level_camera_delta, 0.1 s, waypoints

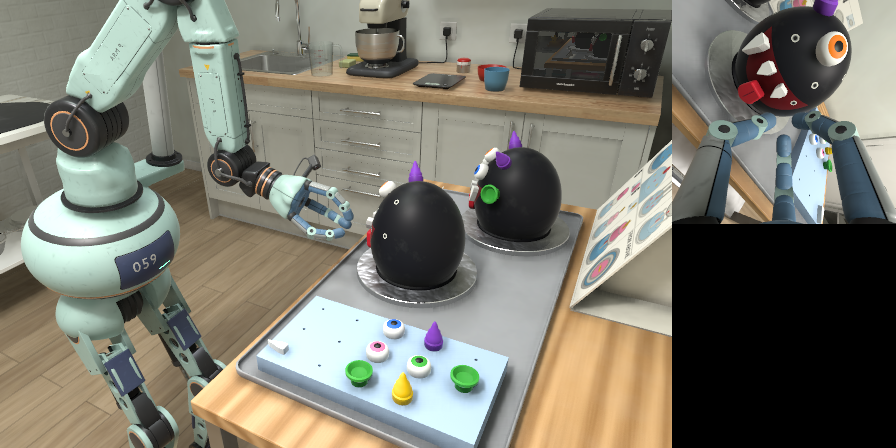R -4 454 858, 85 37 -36, -17 -46 -87, 21, tips 0 -19 147, 16 9 147, -16 9 147. Base. Camera 561, -2 47 88, 100 4 0

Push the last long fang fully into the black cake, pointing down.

R487501469507504519501t500501500i500500500m501500500 B500500500
